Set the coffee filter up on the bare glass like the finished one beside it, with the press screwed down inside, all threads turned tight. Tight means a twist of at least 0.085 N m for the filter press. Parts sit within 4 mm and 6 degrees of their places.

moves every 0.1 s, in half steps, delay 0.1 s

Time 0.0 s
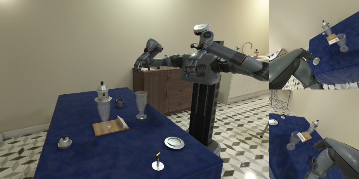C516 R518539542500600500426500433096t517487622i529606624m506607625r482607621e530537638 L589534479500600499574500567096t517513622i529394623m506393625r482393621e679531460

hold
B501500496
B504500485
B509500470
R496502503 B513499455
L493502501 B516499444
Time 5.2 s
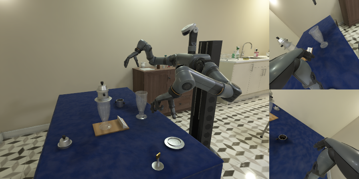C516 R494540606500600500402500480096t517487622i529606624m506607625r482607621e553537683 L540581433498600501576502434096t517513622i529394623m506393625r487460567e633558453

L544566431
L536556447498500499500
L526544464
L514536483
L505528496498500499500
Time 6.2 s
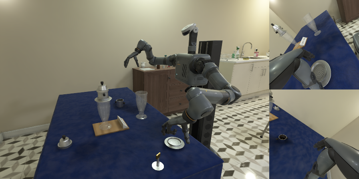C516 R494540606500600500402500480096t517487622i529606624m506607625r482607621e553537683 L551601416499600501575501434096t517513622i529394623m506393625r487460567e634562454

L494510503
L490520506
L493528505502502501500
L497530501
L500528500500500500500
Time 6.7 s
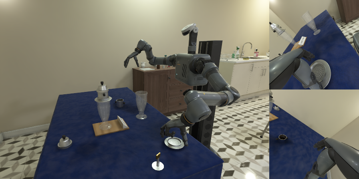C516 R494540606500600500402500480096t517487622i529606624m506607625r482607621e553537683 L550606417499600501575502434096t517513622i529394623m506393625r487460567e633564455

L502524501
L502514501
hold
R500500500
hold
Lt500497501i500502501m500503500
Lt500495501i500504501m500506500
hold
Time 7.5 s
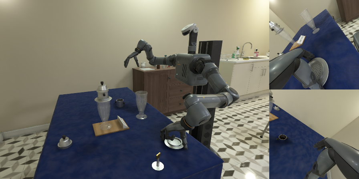C516 R494540606500600500402500480096t517487622i529606624m506607625r482607621e553537683 L550610417498600501575502434096t517512622i529395624m506393624r487460567e632565456

Li499506501m500506501
Lt500493501i499506500m500507501
Lt500494501i500501500
Lt500495501i500499500
Lm500506500
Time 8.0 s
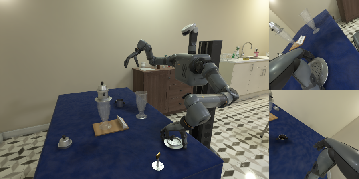C516 R494540606500600500402500480096t517487622i529606624m506607625r482607621e553537683 L550610417498600501575502434094t517508622i529398624m506398624r487460567e632565456

Lt500493502i500505501m500503501
Lt500490502i499507501m500503501r500500498
Li500506501m500503501r500500497
L503504499i500505501r500500497
L501504498r500500497
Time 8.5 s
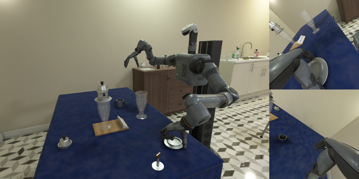C516 R494540606500600500402500480096t517487622i529606624m506607625r482607621e553537683 L550610417498600501575502434092t516508623i529399624m506398624r487460564e632565456

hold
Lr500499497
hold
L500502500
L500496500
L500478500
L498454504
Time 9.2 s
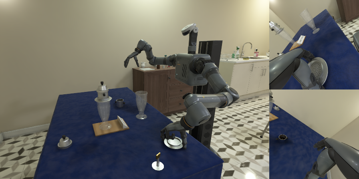C516 R494540606500600500402500480096t517487622i529606624m506607625r482607621e553537683 L550608416499600501575502434092t516507623i529399624m506398625r487459560e632565455

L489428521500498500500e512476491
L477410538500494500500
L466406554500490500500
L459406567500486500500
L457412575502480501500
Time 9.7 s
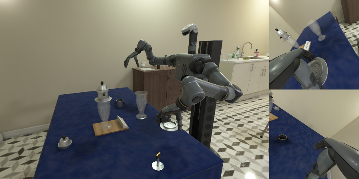C516 R494540606500600500402500480096t517487622i529606623m506607625r482607621e553537683 L543585428499600500580501439085t517503624i528403625m506400625r487459560e635559453

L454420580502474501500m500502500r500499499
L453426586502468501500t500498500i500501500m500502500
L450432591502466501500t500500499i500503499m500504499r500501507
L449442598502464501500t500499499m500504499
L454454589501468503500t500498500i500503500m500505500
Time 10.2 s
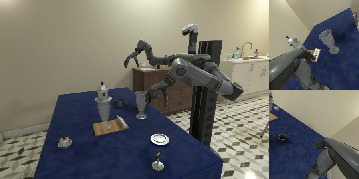C516 R494540606500600500402500480096t517487622i529606624m506607625r482607621e553537683 L531567450499600500593501462076t517498624i528407625m506404624r487460563e634556452

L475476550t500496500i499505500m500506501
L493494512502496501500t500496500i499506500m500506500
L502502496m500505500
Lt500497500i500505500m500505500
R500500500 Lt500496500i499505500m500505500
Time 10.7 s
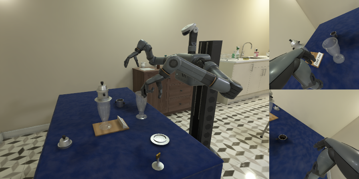C516 R494540606500600500402500480096t517487622i529606623m506607625r482607621e553537683 L527563459498600500596502473063t517493624i527414625m506413625r487460567e631553451

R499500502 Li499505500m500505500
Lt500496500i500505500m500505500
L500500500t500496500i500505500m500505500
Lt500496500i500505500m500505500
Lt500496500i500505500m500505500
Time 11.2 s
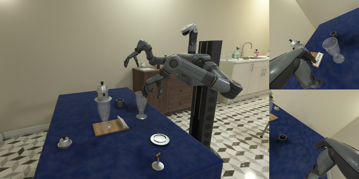C516 R494540606500600500402500480096t517487622i529606624m506607625r482607621e553537683 L527563459498600501596502473051t517488624i526421625m506420625r487460567e631553451

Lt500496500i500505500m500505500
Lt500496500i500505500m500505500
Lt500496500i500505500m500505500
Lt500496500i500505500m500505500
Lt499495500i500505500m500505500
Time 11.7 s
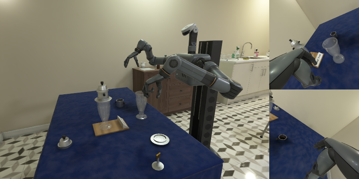C516 R494540606500600500402500480096t517487622i529606624m506607625r482607621e553537683 L527563459498600500596502473037t517482624i526429625m506428625r487460567e631553451

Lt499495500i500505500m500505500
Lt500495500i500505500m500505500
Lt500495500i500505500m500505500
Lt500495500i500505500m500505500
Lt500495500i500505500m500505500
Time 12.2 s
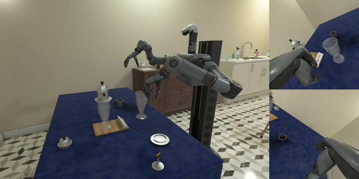C516 R494540606500600500402500480096t517487622i529606624m506607625r482607621e553537683 L526563459498600500596502473022t517475624i525437625m506436625r487460567e631553451

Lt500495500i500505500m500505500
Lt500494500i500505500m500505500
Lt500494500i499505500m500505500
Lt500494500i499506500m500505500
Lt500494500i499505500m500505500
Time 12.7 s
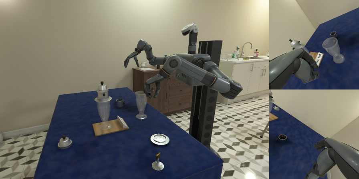C516 R494540606500600500402500480096t517487622i529606624m506607625r482607621e553537683 L526563459498600500596502473007t517467624i524444625m506443625r487460567e631553451

Li500502500m500502500
L503508490t500505500i501490500m500491500
L506524476t500512500i501484501m500485500
L509544457t500517500i502482500m500481500
L513562439t500518500i502481500m500482500
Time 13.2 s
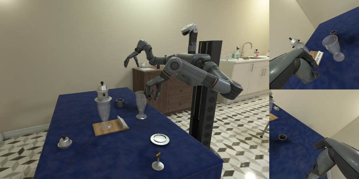C516 R494540606500600500402500480096t517487622i529606623m506607625r482607621e553537683 L527566455498600500596502473018t517471624i525436626m506435625r487460567e632554451

L516574424t500518500i502482499m500482500
L520580417498502499500t500518500i502482500m500483500
L520582417t500518500i502482500m500483500
L518580421498502499500t500518499i502483500m500483500
L514572432t500517497i502485498m500483499
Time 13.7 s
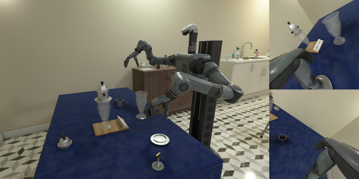C516 R494540606500600500402500480096t517487622i529606623m506607625r482607621e553537683 L532589432498600501596502471081t517502624i528403626m506405625r487460567e636562455

L510558448i501491498
L507544470498500499500
L503534490m500498500
L501520498
L500508500
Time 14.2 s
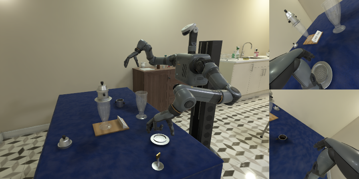C516 R494540606500600500402500480096t517487622i529606624m506607625r482607621e553537683 L534600424498600500596502471096t517513622i529394624m506393624r487460567e635564456

L500502500
hold
hold
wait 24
L497514501
L495528502502502501500
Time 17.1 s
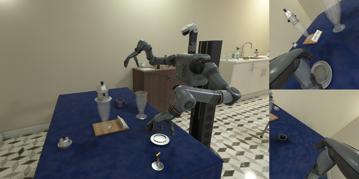C516 R494540606500600500402500480096t517487622i529606624m506607625r482607621e553537683 L534602424499600500596501471096t517513621i529394624m506393624r487460567e635565456

L495532502
L497530501
L500526500
L502520501
L502512501
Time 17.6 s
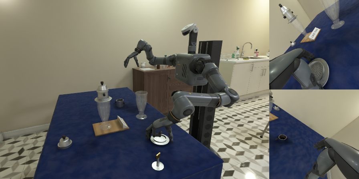C516 R494540606500600500402500480096t517487622i529606624m506607625r482607621e553537683 L533610424498600501595502470096t517513621i529394624m506393624r487460567e633568457

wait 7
Lt501500500
Lm500501501
hold
Lt501499500
Lt500500501
hold
hold
hold
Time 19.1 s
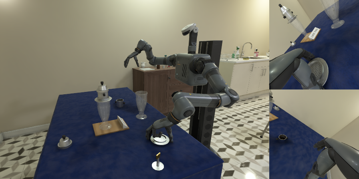C516 R494540606500600500402500480096t517487622i529606623m506607625r482607621e553537683 L533610424497600501595503470096t517512622i529394624m506393625r487460567e634568457

hold
Lt499501500
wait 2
L500502500t500497501i500504501m500504500
Lt500494502m500505500
Lt500494502i500504501
Lt500494501i499506500m500505500
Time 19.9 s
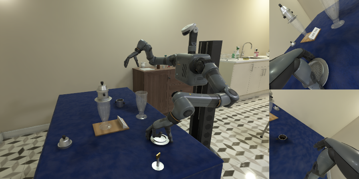C516 R494540606500600500402500480096t517487622i529606624m506607625r482607621e553537683 L533610425497600501595503470096t517511623i529398625m506395624r487460567e633568457

Lt500497501m500505500
Lt500501500i500499500m500505500
Li500498500m500506500
Lm500506500
Lt500495502i500502501m500502501
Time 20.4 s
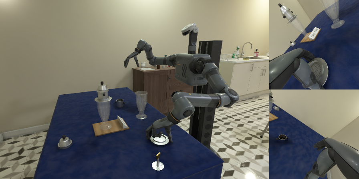C516 R494540606500600500402500480096t517487622i529606624m506607625r482607621e553537683 L533610425498600501595502470095t517511622i529399624m506400624r487460567e633568457

L503500499t500490503i500504501m500502501r500500498
L501494498r500500497
L500474500t500492502m500504500
L498448504r500500497
L494418515t500494502r500500497
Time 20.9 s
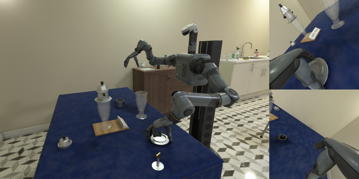C516 R494540606500600500402500480096t517487622i529606624m506607625r482607621e553537683 L533606424498600501595502470092t516508623i528400625m506399624r487460564e634566456

L488398530
L480398549500496500500r500499498
L473406563500492500500e494470485
L465412577502488501500e489472487
L459418587502480501500e482472488
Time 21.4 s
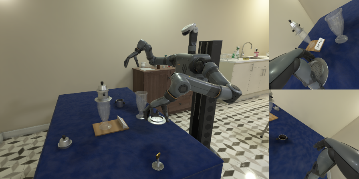C516 R494540606500600500402500480096t517487622i529606624m506607625r482607621e552537683 L528580437498600500597502474092t516509623i528400625m506399624r487459561e633558453

L459426596500472500500
L458432602502466501500
L459442610502466501500
L460452615502466501500
L465462620502472501500
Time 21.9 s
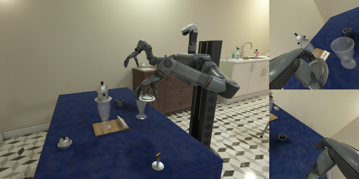C516 R494540606500600500402500480096t517487622i529606623m506607625r482607621e553537683 L517562465498600500600502503092t516509623i528400625m506399624r487459561e622549449

L471474621502480501500
L478490607502486501500
L487502586502492501500
L494514553
L498520524
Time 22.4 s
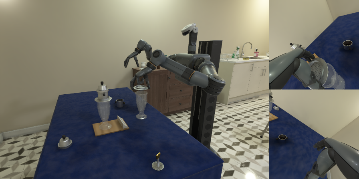C516 R494540606500600500402500480096t517487622i529606624m506607625r482607621e553537683 L511559491498600499598502518092t516509623i528400625m506399624r487459561e607548451

L501516507
hold
hold
hold
L506504494501500498500
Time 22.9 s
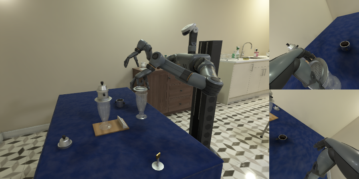C516 R494540606500600500402500480096t517487622i529606624m506607625r482607621e553537683 L511562494498600500598502518092t516509623i528400625m506399624r487459561e606549451

L511512492502500496500
L510518494
L504520497
L500518500
L499514502
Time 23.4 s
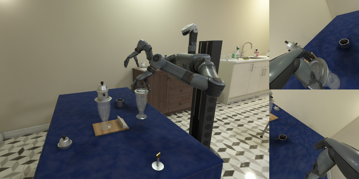C516 R494540606500600500402500480096t517487622i529606624m506607625r482607621e553537683 L512566493499600501598501518092t516509623i528400625m506399624r487459561e609551451

L500508500
hold
hold
Lt501495501m500503500r500500499
Lt500498500i500501500m500501500
Lt500501500i500499500m500499500r500500501
